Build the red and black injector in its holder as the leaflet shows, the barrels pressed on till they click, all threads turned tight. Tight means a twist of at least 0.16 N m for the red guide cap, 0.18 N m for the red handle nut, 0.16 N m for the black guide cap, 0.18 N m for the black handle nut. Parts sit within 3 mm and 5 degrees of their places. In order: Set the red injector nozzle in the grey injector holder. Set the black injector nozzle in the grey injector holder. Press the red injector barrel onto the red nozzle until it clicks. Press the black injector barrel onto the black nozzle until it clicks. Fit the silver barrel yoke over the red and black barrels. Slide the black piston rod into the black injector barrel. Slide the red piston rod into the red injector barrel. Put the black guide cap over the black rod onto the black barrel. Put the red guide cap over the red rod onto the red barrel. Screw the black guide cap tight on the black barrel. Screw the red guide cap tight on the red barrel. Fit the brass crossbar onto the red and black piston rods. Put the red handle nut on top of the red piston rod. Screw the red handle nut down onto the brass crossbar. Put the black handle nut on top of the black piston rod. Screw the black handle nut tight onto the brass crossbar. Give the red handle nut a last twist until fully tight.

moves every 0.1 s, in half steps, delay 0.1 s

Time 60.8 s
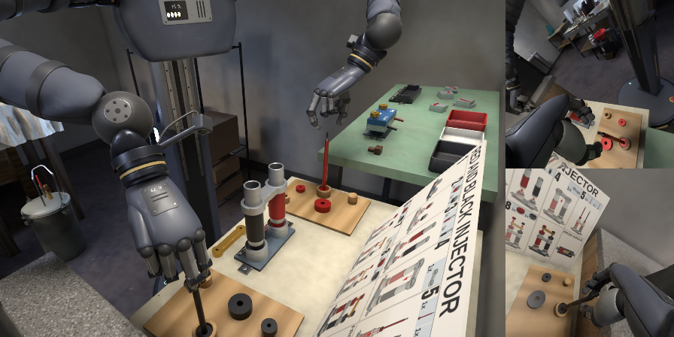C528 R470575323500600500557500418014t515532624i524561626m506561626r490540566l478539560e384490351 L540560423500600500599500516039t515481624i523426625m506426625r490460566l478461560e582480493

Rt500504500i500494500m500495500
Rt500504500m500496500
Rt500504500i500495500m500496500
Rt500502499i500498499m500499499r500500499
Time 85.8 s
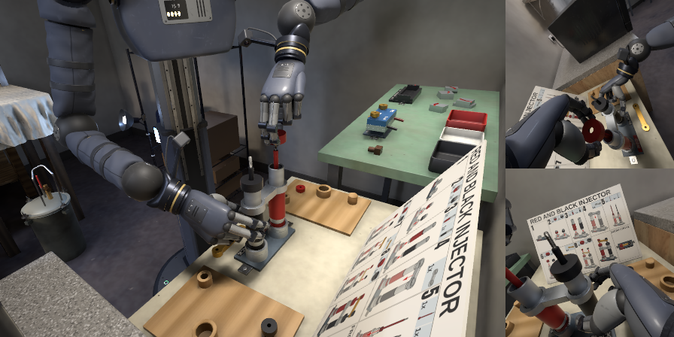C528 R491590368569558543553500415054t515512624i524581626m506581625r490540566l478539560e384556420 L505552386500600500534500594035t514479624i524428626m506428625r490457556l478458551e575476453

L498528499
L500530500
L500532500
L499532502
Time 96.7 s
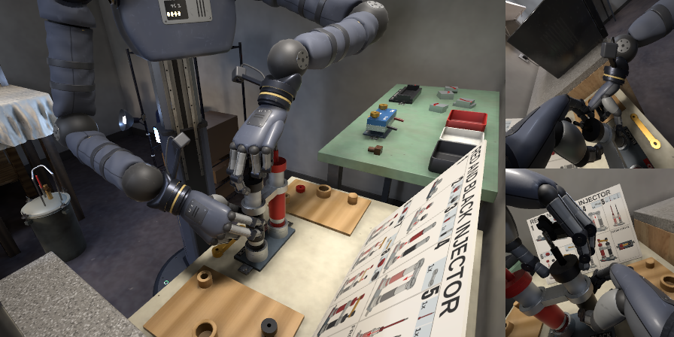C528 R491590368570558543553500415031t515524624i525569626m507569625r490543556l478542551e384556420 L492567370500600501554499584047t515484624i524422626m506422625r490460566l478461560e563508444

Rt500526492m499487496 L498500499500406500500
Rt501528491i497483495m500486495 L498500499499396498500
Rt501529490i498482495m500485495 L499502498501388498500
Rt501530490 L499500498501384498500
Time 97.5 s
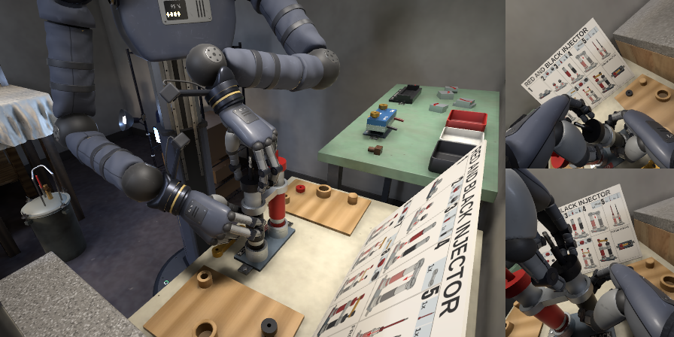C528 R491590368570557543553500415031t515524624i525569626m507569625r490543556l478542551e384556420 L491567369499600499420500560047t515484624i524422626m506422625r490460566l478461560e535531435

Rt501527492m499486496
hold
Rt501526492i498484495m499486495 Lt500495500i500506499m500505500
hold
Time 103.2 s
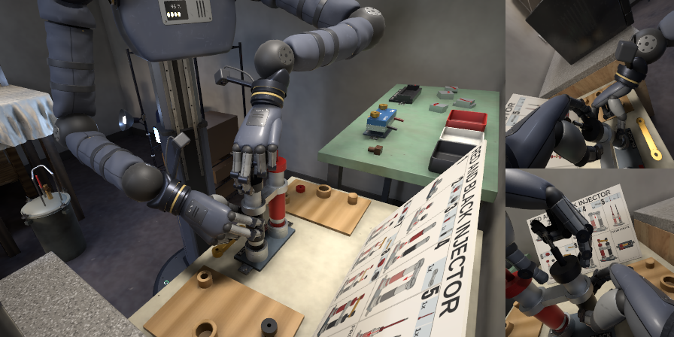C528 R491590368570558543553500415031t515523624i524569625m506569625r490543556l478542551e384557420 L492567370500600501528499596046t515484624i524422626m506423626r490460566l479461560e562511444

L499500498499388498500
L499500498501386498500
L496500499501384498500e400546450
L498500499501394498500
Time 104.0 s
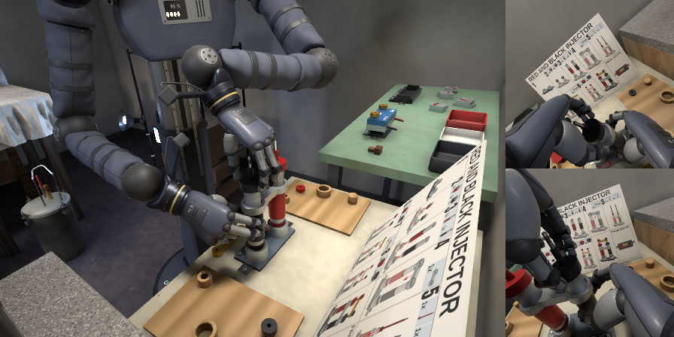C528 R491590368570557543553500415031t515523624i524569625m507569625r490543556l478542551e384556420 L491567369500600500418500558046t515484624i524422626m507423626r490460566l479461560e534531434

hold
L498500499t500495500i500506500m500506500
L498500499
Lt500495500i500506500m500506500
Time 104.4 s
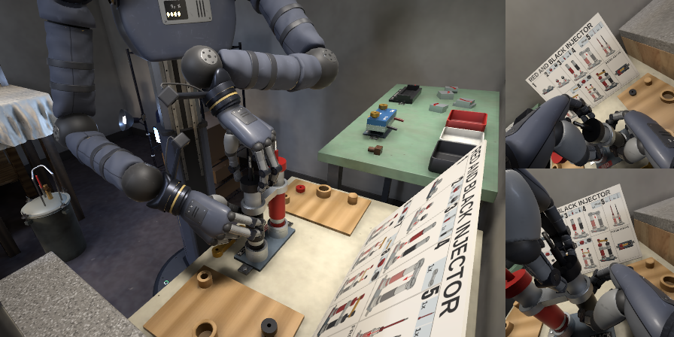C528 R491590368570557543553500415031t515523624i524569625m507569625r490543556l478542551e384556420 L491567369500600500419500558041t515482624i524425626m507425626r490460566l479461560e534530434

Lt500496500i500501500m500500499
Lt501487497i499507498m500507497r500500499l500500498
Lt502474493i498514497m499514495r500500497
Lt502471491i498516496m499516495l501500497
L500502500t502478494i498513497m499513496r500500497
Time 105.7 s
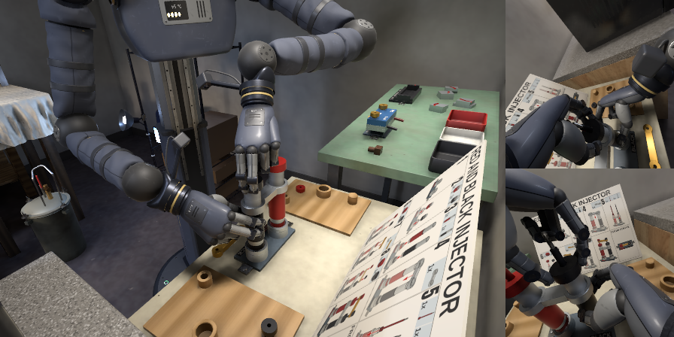C528 R491590368570558543553500415031t515523624i524569625m507569625r490543556l478542551e384557420 L492567369501600501509499600035t515478624i524429625m506428625r490459558l479460553e557517443

L502504501499580502500t501471491r499499499l500499499
L504504499501574502500t501473492i499514497m500514496r499499499
L505502497501570502500t501475492i499513497m500513496l500499499
L503502497500570500500t501476493i499512497m500512496r500499499
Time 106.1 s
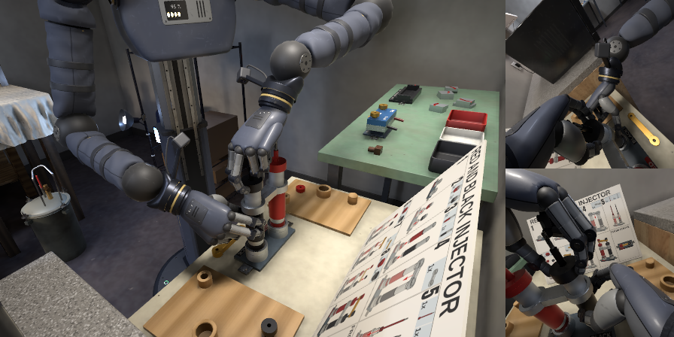C528 R491590368570558543553500415031t515523624i524569625m507569625r490543556l478542551e384557420 L492567369501600500567499574034t515478624i524429625m506428625r490458556l478459551e564503441

L502504499500570500500t500479495i498511498m500511497
L502502499500578500500t500480495e466532474
L501502496502590501500t500481495i499510498m500510497e448544463
Rt501528491 L501504498502600501500t500482496
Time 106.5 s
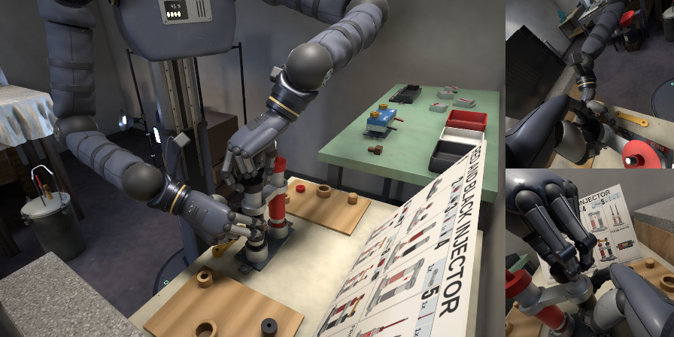C528 R491590368570558543553500415031t516524624i524569625m507569625r490543556l478542551e384556420 L492567369501600499596499528035t515478624i524428625m506428625r490457556l478458551e560504436

L501504498500610500500t500481495
L499502496500616500500t501477494i498512497m499512497
L499502498502616499500t501475493i498513497m499513496e401476422
L499502498501616498500t501473492i498514497m499514496
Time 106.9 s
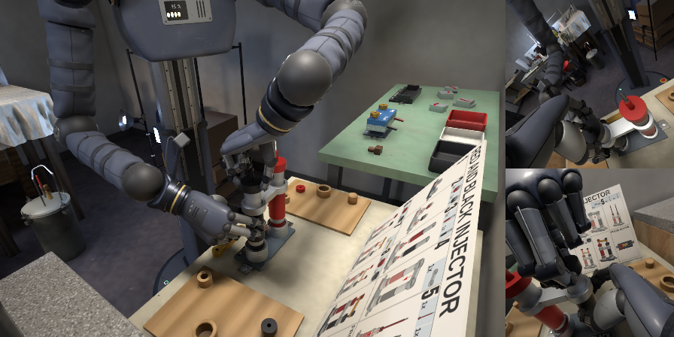C528 R491590368570558543553500415031t516523624i524569625m507569625r490543556l478542551e384557420 L492567368500600499580500440035t515478624i524428625m506428625r490457555l478458551e544506423

L499502498501616498500
L498502499501602498500i498514496
L499502498502558499500t501474493m500513496e452484479
L501502498501520498500t500476493i498513497
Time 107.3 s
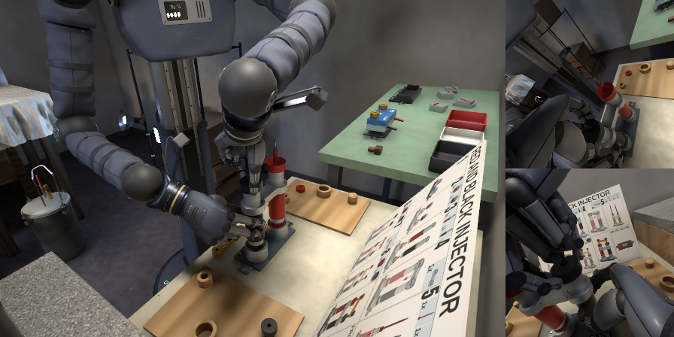C528 R490590368570558543553500415031t516523624i524569625m507569625r490543556l478542551e384557420 L491567368499600500516500401034t515478624i524429625m506428625r490457555l478458551e525501411

hold
Lt500478494i499511497m500511496
Lt500483496i499509498m500509498
L499500498t500493499i500504499m500504499
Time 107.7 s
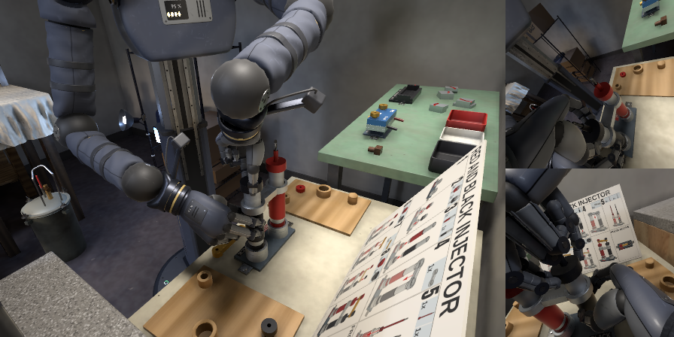C528 R491590368570558543553500415031t516523624i524569625m507569625r490543556l478542551e384556420 L492568369500600500512500401035t515478624i524428625m506428625r490457555l478458551e523500410

L499498498500494500500t500501500i500499500m500499500
L500498500500456500500t500502500i500498500m500498500
L504500501500410500500t500503500i499497500m500497500
L506500502500388500500t500504500i499497500m500497500e586524544
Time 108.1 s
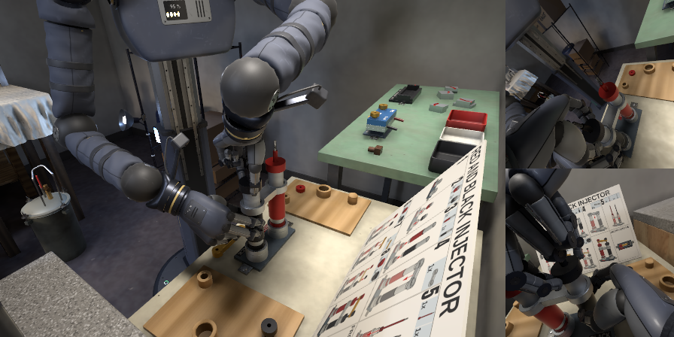C528 R490590368570557543553500415031t516523624i524569625m507569625r490543556l478542551e384556420 L491567368500600499526499403039t515480624i524426625m506425626r490457555l478458551e525501411

L506500502500384500500t500504500i500496500r500501502l500501501
L504500501500384500500r500502506l501502505e597520570
L501500502499386502500i500499500r500501504l500502504
L499500504499390502500r500501506l500500504
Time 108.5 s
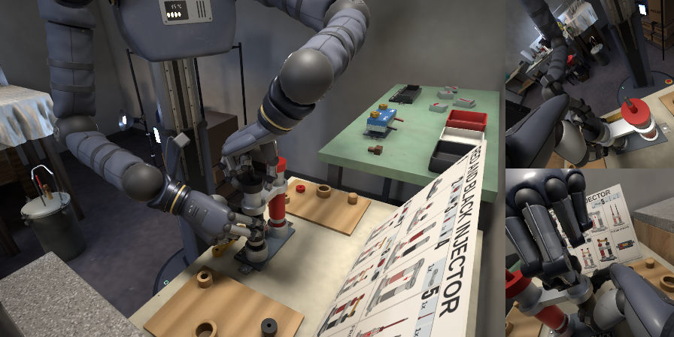C528 R491590368570558543553500415031t516523624i524569625m507569625r490543556l478542551e384557420 L492567368501600500590499457046t515484624i524422625m506423626r490458558l478459552e545506423

L501500504499396502500r500501505l501501504e566502570
L499500502499406502500r500501505l501501504
L498500501498418501500r500500502
L497500503500424500500r500500501e524502533
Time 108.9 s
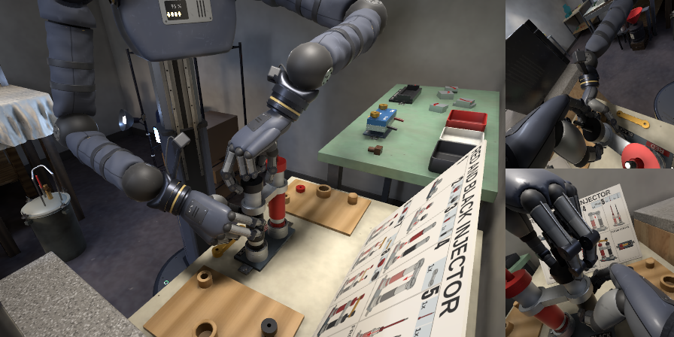C528 R491590368570558543553500415031t516523624i524569625m507569625r490543556l478542551e384556420 L492567369501600500591499541047t515484624i523422625m506423626r490460565l479461559e560507438

L499500504500424500500
L499502502500424500500
L498500501500424500500
L500500500500416500500
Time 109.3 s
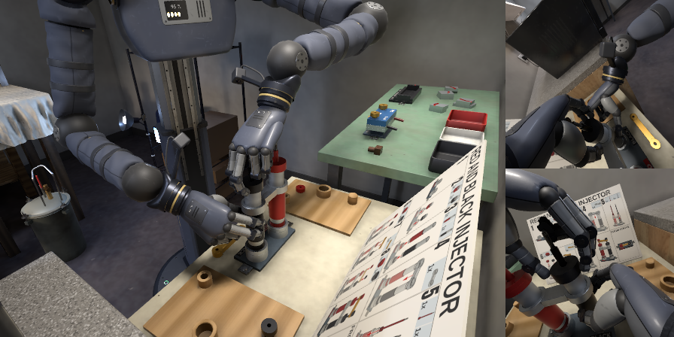C528 R491590368570558543553500415031t516523624i524569625m507569625r490543556l478542551e384557420 L492567370500600501555499584047t515484624i523422625m506423626r490460566l479461559e563509444

L499500498500404500500
L499500498500394500500
L498500499501388498500
L498500499501384498500
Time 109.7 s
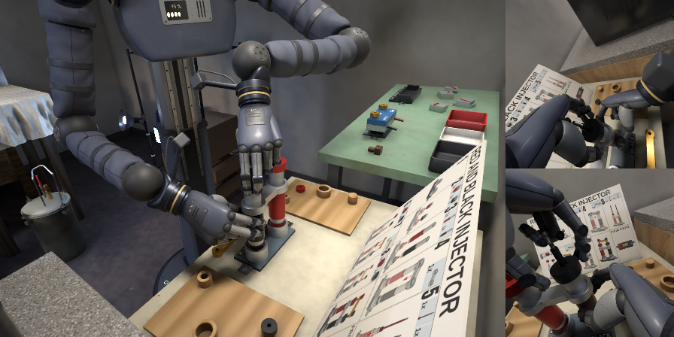C528 R491590368569558543553500415031t516523624i524569625m507569625r490543556l478542551e384557420 L492567369499600500483499599047t515484624i523422625m506423626r490460566l479461559e555521444

L497500497501384498500e395544451
L496502499501402496500
L498502501501446496500
L499502502502484499500
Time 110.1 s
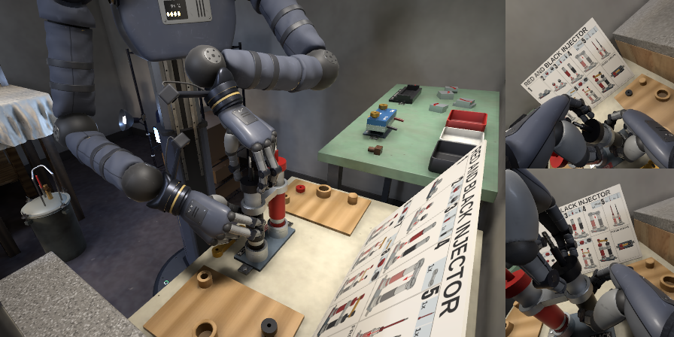C528 R491590368570557543553500415031t516523624i524569625m507569625r490543556l478542551e384556420 L491567369499600499420500560047t515484624i523422625m506423626r490460566l479461559e534532436

hold
L502500501
hold
Lt500495500i500505500m500506500
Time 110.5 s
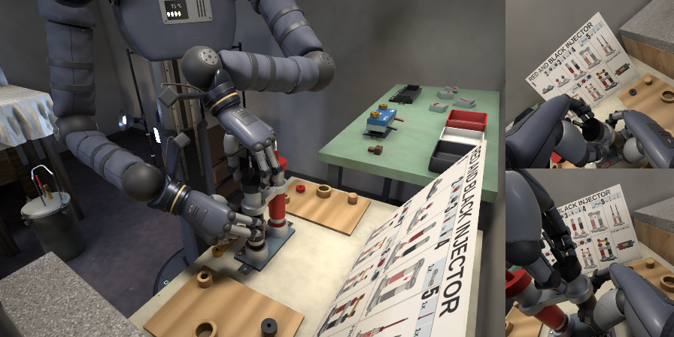C528 R491590368569558543553500415031t516523624i524569625m507569625r490543556l478542551e384556420 L491567369500600500418500558047t515484624i523422625m506423626r490460566l479461559e532532435

hold
L502500501i500505500m500506500
Lt500496500i500499500m500500499
Lt500499500i500501500m500502499
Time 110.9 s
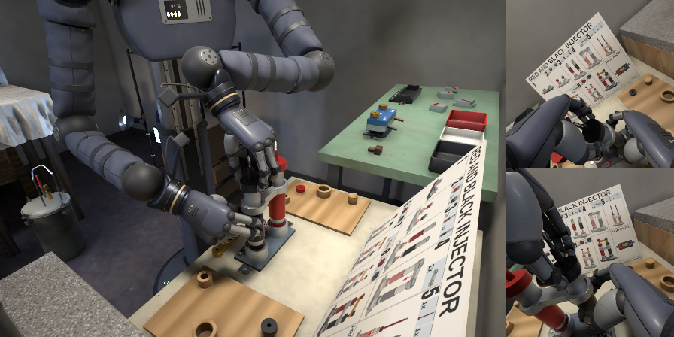C528 R491590368570558543553500415031t516523624i524569625m507569625r490543556l478542551e384556420 L491567369500600500418500558039t515480624i524426625m506427626r490460566l479461559e532532435

Lt501485497i499508499m500509497r500500498l500500499
Lt502473492i499516497m500516495r500500497l501500497
Lt503467489i498518496m500518494r500500497
Lr500500497l501499497
L500502500t503467488i498518495m499518493r500500497
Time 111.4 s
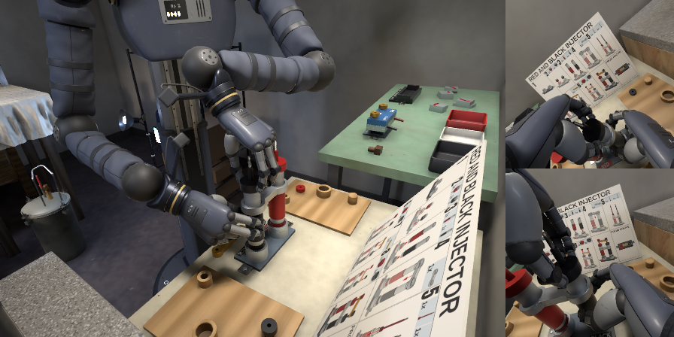C528 R491590368570558543553500415031t516523624i524569625m507569625r490543556l478542551e384556420 L491567369500600500418500558034t515477624i524427625m506429625r490460563l479461556e532532435

L500504500500518500500t503469490i498517496m499517494r500500497l500500498
L500504500500564500500t503473492i499515496m499515495r500500497l500500498e563478521
L504504501500600500500t502476493i499513497m500513496l500500498
L506504502502614501500t501480495i499511498m500511497r500499497l500499498
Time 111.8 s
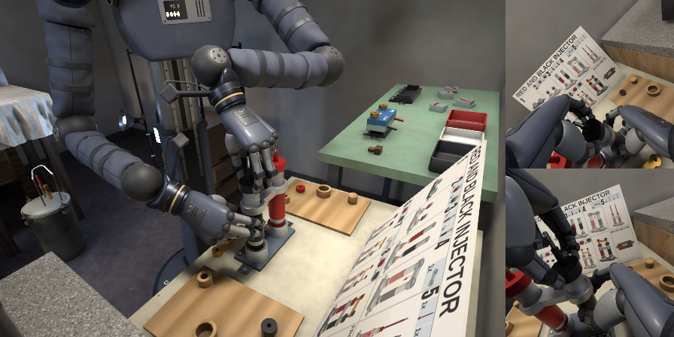C528 R490590368570557543553500415031t516523624i524569625m507569625r490543556l478542551e384556420 L491567369500600500441500580034t516478624i524428625m505429625r490460559l479460554e538530437

L504504501502616501500t501483496i499510498m501510498e592444541
L501504502501614502500t501484496i499509498m500509498l500499499
L501504502501608502500t500485497m500508498r499499499l500499499
L502504501499594502500t500484496m500509497e544426497
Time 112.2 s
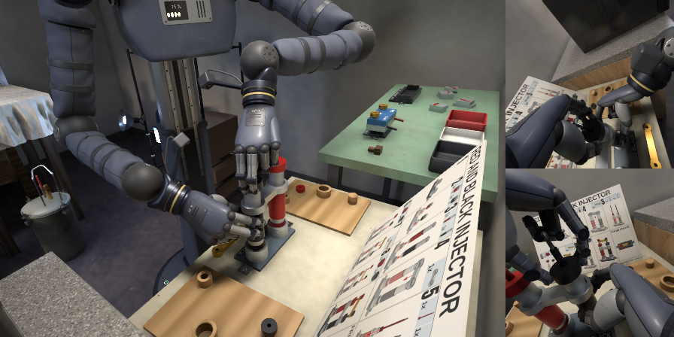C528 R491590368570558543553500415031t516523624i524569625m507569625r490543556l478542551e384557420 L492567369501600501522499598035t516478624i524427625m506429626r490459557l478459552e557519444

L504504501499582502500t501479495i498511498m500511497r500498499
L504504499501576502500t502475493i498513497m500513496
L504504499502572501500t502473493i498514497m500514496
L502504499500572500500i499514497
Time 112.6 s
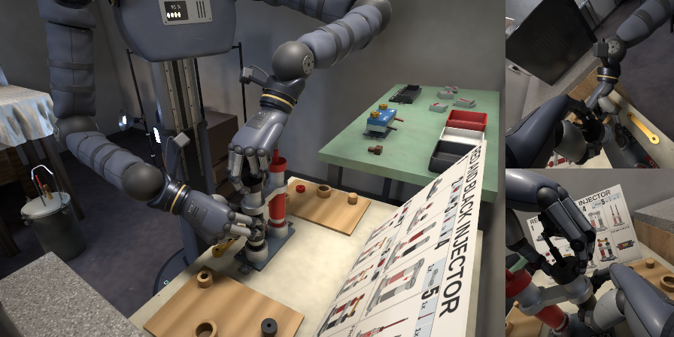C528 R491590368570558543553500415031t516523624i524569625m507569625r490543556l478542551e384557420 L492567369501600500575499567035t515478624i523428625m506429625r490457556l478459551e564505442

L502504499499574502500t502474493
L502504499502582501500t501477493i499513497m500513496e461522467
L502504499502592501500t501480495i499511498m500511497
L501504498502602501500t501482496m500510497
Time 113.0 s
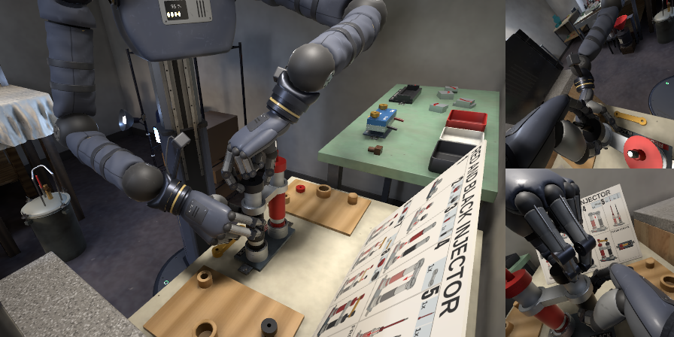C528 R491590368570558543553500415031t516523624i524569625m507569625r490543556l478542551e384556420 L492568369501600500599499513034t515478624i524427625m506429626r490457556l478459551e559505436

L501504498500610500500t501483496i498510498
L501504498500616500500t501484496m499509497
L501504498501616498500i499509498e400476423
L500504500501616498500t500483496i499510498
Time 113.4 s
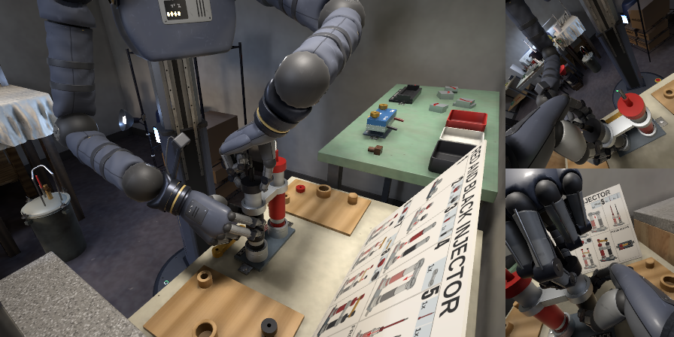C528 R491590368570558543553500415031t516523624i524569625m507569625r490543556l478542551e384556420 L492568368500600499576500435035t516478624i523427625m506429625r490457556l478459551e542505421

L500502500501616498500t500477493i499513497m500512496
L501502498501590498500t501473492i498515497m500514496
L501502498502544499500t501472491i498515496m500514495
Lt500473492
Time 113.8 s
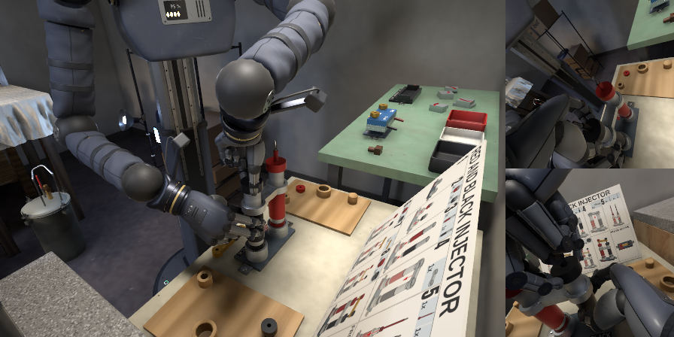C528 R491590368570557543553500415031t516523624i524569625m507569625r490543556l478542551e384556420 L491568368499600500514500401034t516477624i523427625m506429625r490457556l478459551e524501411

Lt500475492
Lt500476493i499514497m500513496
Lt500487497i500507499m500507498
L501500498t501500500i500499500m500501500
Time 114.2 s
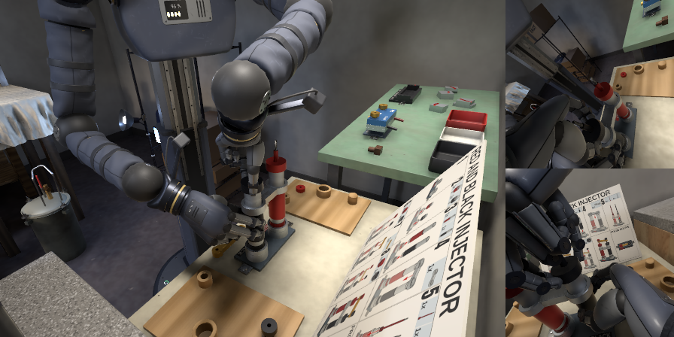C528 R491590368570558543553500415031t516523624i524569625m507569625r490543556l478542551e384556420 L492568369500600500513500401034t515478624i523427625m506429625r490457556l478459551e523501410

L501498498498474499500t501501500i500498500m500499500e519496505
L502500499498428499500t500502500i499498500m500498500
L504500501500396500500t500503500i499497500m500497500
L506500502500384500500t500505500i500496500m500496499r500501502l500501501e595520555
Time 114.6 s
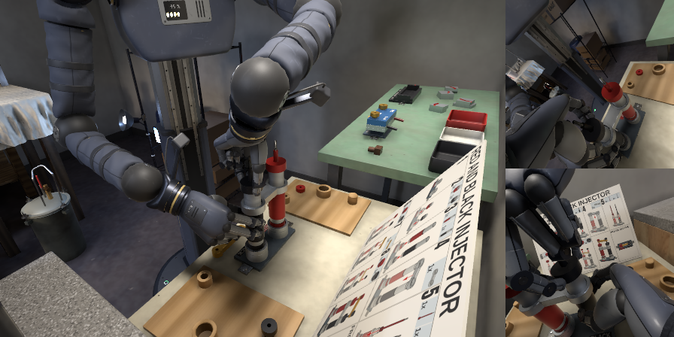C528 R491590368570557543553500415031t516523624i524569625m507569625r490543556l478542551e384557420 L492568368501600499546499411040t515480624i523424625m506425626r490457556l478459551e528501412

L504500501500382500500i500496500r500503503l501503503
L501500502499384502500i501500500r500502506l501502505
L501500502499388502500m501499500r500501504l500501503e588512580
L501498502499394502500l500500502
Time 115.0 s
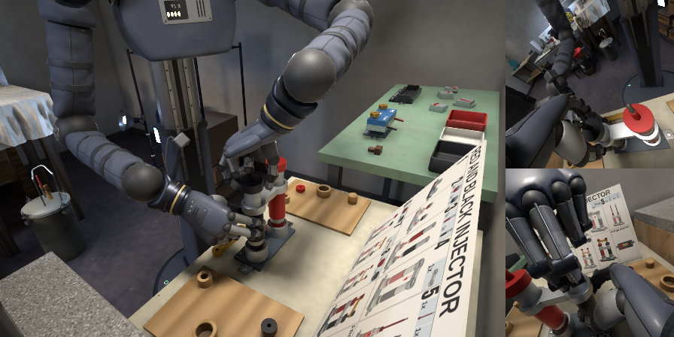C528 R491590368570558543553500415031t516523624i524569625m507569625r490543556l478542551e384556420 L492568368501600500598499479047t515484624i524421625m506422625r490460561l479461555e548506426

L501498502499402502500r500500502l500500502
L499498502498414501500
L497500503498424501500r500500502l501500502
L497500503499428502500r500500502l501500502
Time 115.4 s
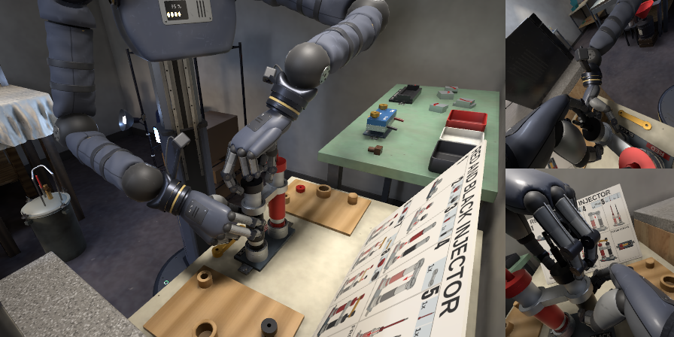C528 R491590368570558543553500415031t516523624i524569625m507569625r490543556l478542551e384556420 L492567369501600500588499547047t515484624i524422625m507422625r490460563l478461557e561505439

L498500501502428501500r500500502e508516523
L499500502500426500500r500500502l500500501
L500500500500424500500
L501500498500414500500
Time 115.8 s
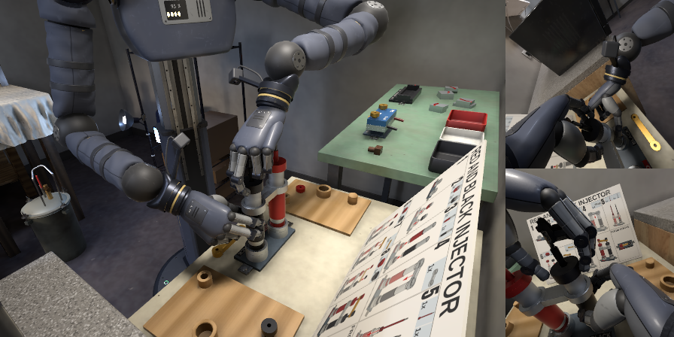C528 R491590368569558543553500415031t516523624i524569625m507569625r490543556l478542551e384556420 L492568370500600501556499583047t515484624i524422625m507422625r490460565l479461559e563508444

L499500498500402500500
L496500499499392498500
L496500499499386498500e420558460
L499500498501384498500
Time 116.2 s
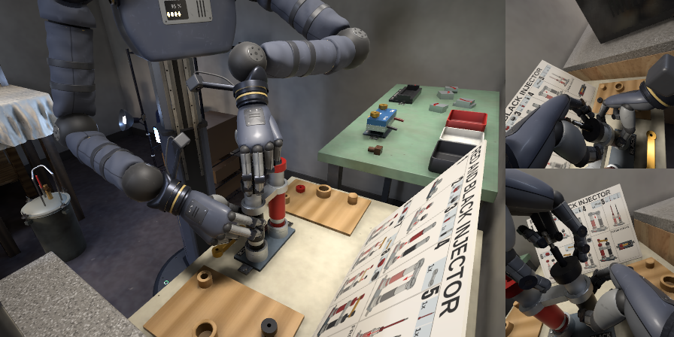C528 R491590368569558543553500415031t516523624i524569625m507569625r490543556l478542551e384556420 L492568370499600500488500599047t515484624i524422625m507422625r490460566l479461559e554522443

L499500498502384499500
L498500501502414499500e419528464
L498502501501462498500
hold
